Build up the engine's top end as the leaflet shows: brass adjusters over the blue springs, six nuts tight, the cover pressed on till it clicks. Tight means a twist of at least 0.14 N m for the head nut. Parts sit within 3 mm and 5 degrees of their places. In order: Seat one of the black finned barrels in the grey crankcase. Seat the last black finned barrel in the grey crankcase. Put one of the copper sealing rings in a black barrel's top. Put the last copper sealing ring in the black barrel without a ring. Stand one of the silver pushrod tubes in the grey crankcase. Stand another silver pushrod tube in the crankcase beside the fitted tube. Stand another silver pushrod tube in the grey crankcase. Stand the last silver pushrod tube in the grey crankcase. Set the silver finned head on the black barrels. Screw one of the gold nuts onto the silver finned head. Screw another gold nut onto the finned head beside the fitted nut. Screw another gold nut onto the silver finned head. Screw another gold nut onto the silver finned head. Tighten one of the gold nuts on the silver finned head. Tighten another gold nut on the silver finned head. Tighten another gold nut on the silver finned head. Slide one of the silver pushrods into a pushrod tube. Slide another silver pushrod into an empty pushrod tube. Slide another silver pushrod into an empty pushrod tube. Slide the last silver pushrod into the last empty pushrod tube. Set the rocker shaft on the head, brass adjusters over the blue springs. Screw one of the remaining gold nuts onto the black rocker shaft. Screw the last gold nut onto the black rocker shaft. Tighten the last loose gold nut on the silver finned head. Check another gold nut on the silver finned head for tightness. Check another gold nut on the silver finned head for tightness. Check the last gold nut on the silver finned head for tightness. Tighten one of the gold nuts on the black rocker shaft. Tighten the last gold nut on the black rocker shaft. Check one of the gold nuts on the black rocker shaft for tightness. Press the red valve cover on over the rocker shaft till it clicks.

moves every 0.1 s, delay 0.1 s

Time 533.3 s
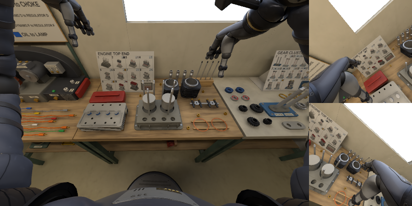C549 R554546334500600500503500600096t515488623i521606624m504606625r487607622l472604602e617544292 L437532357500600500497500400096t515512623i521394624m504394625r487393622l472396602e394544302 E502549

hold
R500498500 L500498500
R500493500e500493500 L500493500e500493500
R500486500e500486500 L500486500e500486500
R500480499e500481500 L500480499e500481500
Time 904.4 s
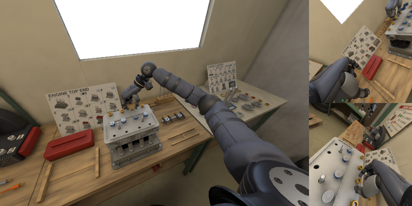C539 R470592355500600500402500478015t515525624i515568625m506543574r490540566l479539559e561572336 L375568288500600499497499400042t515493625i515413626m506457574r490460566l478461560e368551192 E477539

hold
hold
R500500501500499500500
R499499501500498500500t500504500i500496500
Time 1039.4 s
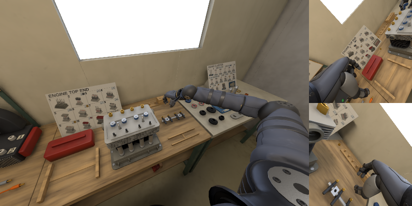C539 R527615388501598522438484576029t515525624i524569625m507569625r490540566l478539560e609564314 L375568289500600499497499400042t515493625i515413626m506457574r490460566l479461560e368551192 E477539

R518531506487513499500
R517531506487513499500
R516531505487512499500e491504507
R515531505488511499500
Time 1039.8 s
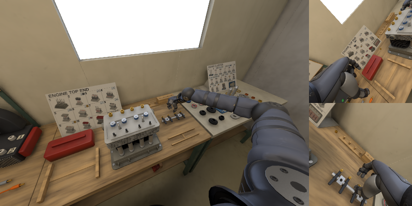C539 R535628390504600500454502589030t515524624i524569625m507569625r490540566l478539560e606567317 L375568289500600499497499400042t515493625i515413626m506457574r490460566l479461560e368551192 E477539

R511528504493508499500
R506524501497504500500
R502514500499501500500
hold
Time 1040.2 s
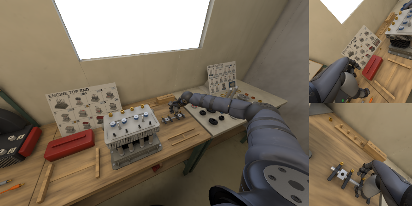C539 R539640391504599490462511592030t515524624i524569625m507569625r490540566l478539560e602570319 L375568288500600499497499400042t515493625i515413626m506457574r490460566l479461560e368551192 E477539

hold
hold
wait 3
R500508500
R501516500
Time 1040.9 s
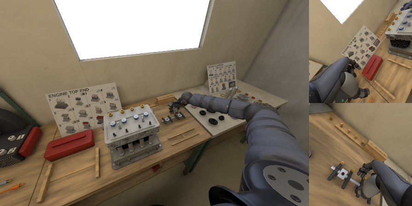C539 R538640391504599490462511592030t515524624i524569625m507569625r490540566l478539560e602570319 L375568288500600499497499400042t515493625i515413626m506457574r490460566l479461560e368551192 E477539

R501519499
R500516499
R500514500
R500512500
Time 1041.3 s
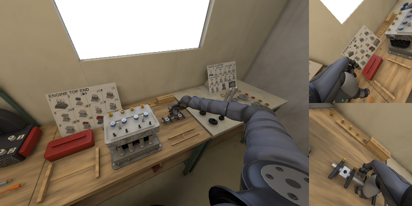C539 R539647391504599490462511592030t515524624i524569625m507569625r490540566l478539560e601573319 L375568288500600499497499400042t515493625i515413626m506457574r490460566l479461560e368551192 E477539

R500507500
R500502500
hold
Rt500503500i500496500m500496500
hold
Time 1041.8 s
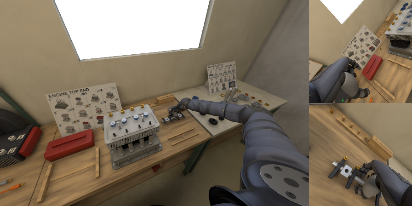C539 R539651391504599490462511592030t515524624i524569625m507569625r490540566l478539560e600574319 L375568289500600499497499400042t515493625i515413626m506457574r490460566l479461560e368551192 E477539

Rt500503500i500495500m500495500
Rt500503500i500495500m500495500
Ri500495500m500495500
Rt500503500i500495500m500495500
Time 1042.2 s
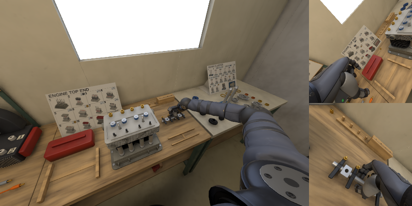C539 R539651391505599490462511592020t515528624i524563625m507563625r490540566l478539560e600574319 L375568289500600499497499400042t515493625i515413626m506457574r490460566l479461560e368551192 E477539

Rt500503500i500495500m500495500
Rt500503500i500495500m500495500
Rt500503500i500495500m500495500
Rt500504501i499500500m499500500
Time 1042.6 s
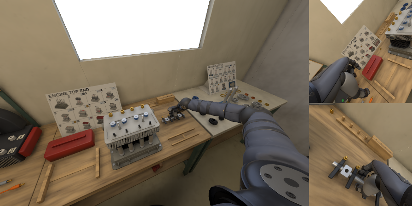C539 R539651391505599490462511592012t515531624i524558626m507558626r490540566l478539560e600574319 L375568289500600499497499400042t515493625i515413626m506457574r490460566l479461560e368551192 E477539

Rt500503499i499497498m499497498
Rt501510497i498494498m499494497r500500498l501500498
Rt501516494i498490497m500491496r500500497
R500500500500500501500t501517494l501500497
Rt501518494i498490497m499490496r500500497
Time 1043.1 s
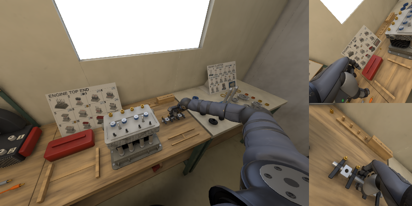C539 R539651391505599490462511592008t515533624i524556626m506556625r490540564l479539558e600574319 L375568288500600499497499400042t515493625i515413626m506457574r490460566l479461560e368551192 E477539

Rr500500497l501500497
Ri498490496r500500497
Rr500500497l500500498
Rr500501497l500500498
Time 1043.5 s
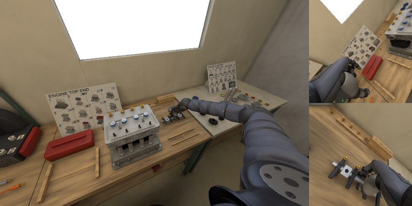C539 R539651391504599490462510592007t515533624i523555626m505555625r490540561l479539555e600574319 L375568288500600499497499400042t515493625i515413626m506457574r490460566l479461560e368551192 E477539

hold
Rr500501498l500501498
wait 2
Rr500501499l500501499
R500497500
hold
Rt501517494r499501499l500501500
hold
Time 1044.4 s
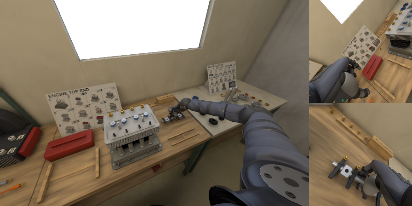C539 R539651390504599490462511592006t515534624i523555625m505555626r490542556l478542551e600574319 L375568288500600499497499400042t515493625i515413626m506457574r490460566l479461560e368551192 E477539

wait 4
R500488499
R500479499
R499472500
R497467498
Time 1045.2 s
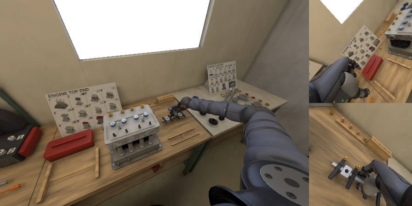C539 R539649390504599490462511592006t515534624i523555625m505555626r490542556l478542551e601573318 L375568288500600499497499400042t515493625i515413626m506457574r490460566l479461560e368551192 E477539

R493462493e506484499
R489458490
R487456487
R485454486
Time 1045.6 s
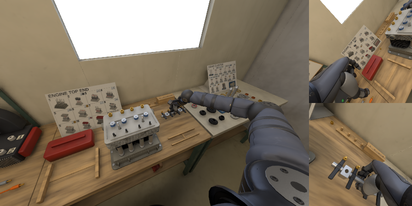C539 R536633388504599490462510592006t515534624i523555625m505555626r490542556l478542551e604567318 L375568288500600499497499400042t515493625i515413626m506457574r490460566l479461560e368551192 E477539

R485454486
R485453486
R485454486
R485454486
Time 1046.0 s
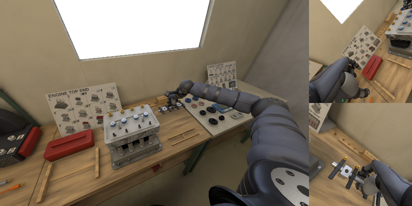C539 R530614382504599490462510592006t515534624i523555625m505555626r490542556l478542551e604563318 L375568288500600499497499400042t515493625i515413626m506457574r490460566l479461560e368551192 E477539

R485454485
R484455484e491485508
R481458482500499500500e490485508
R478461479t500517494i499491497m500491495r500501500e486487510
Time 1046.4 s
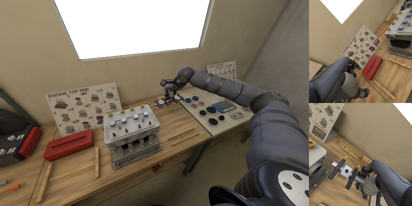C539 R524596376504599490462510592006t515534624i523555625m505555626r490542556l478542551e602558320 L375568288500600499497499400042t515493625i515413626m506457574r490460566l479461560e368551192 E477539

R474468475e483487511
R470474472
R467481469
R466486468
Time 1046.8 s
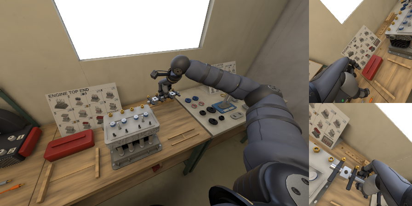C539 R513583366504599491462510592006t514534624i525554626m506556626r490543556l478542551e596553325 L375568288500600499497499400042t515493625i515413626m506457574r490460566l479461560e368551192 E477539

R466491467
R466491467500499500500
R466491467e468491513
R466491467e466490512
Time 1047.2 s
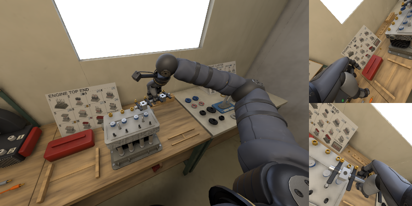C539 R498579352504600491461510592006t513534624i525554626m506556626r490543556l478542551e584550331 L375568288500600499497499400042t515493625i515413626m506457574r490460566l479461560e368551192 E477539

R466492467t503516494e463490511
R466492467e461489509
R468492469e462489507
R471494472e463489504
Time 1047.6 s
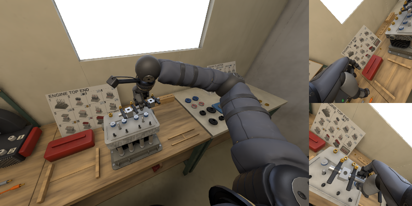C539 R483577338504600491461510591005t514534623i525555626m506555626r490543556l478542551e569546335 L375568288500600499497499400042t515493625i515413626m506457574r490460566l479461560e368551192 E477539

R481499482499499500500
R492506491
R499505498
Ri497490496m500490495
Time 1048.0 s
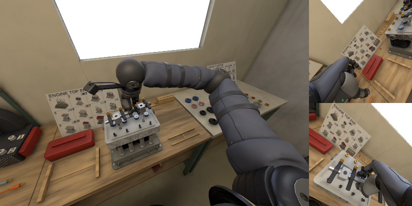C539 R475578330504599490460511591005t514535623i525555626m506555626r490543556l478542551e559545337 L375568288500600499497499400042t515493625i515413626m506457574r490460566l479461560e368551192 E477539

hold
hold
hold
hold
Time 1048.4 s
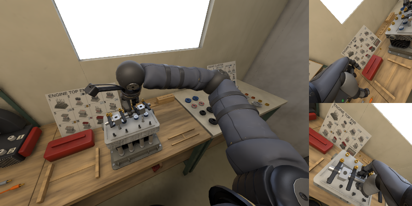C539 R475579330504599490460511591005t514534623i524555626m507555626r490543556l478542551e558545337 L375568288500600499497499400042t515493625i515413626m506457574r490460566l479461560e368551192 E477539

hold
Rt503516495
hold
hold
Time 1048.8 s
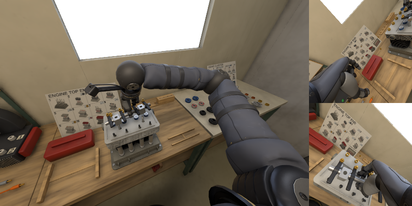C539 R475579330504599490460511591005t514534623i524555626m507555626r490543556l478542551e558545337 L375568288500600499497499400042t515493625i515413626m506457574r490460566l479461560e368551192 E477539

R500498499
hold
R501497499501500500500
hold
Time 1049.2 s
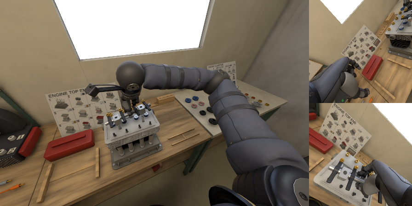C539 R475579330504599490460511591005t514534624i524555626m507555626r490543556l478542551e558545337 L375568288500600499497499400042t515493625i515413626m506457574r490460566l479461560e368551192 E477539

hold
R501498499499504502500
R501500499498507504500
R502500499498508505500
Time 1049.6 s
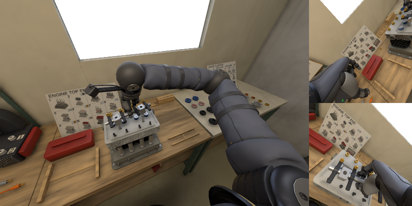C539 R475579330503599490462510592005t514534624i524555626m507555626r490543556l478542551e558545337 L375568288500600499497499400042t515493625i515413626m506457574r490460566l479461560e368551192 E477539

R502499499498507504500t504516495
R502498500499505502500
hold
hold
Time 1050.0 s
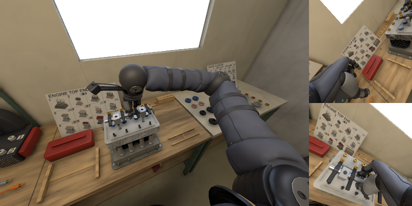C539 R475580330496599487471511595006t515534624i524555626m507555626r490543556l478542551e559547337 L375568288500600499497499400042t515493625i515413626m506457574r490460566l479461560e368551192 E477539

hold
R500497499
hold
hold
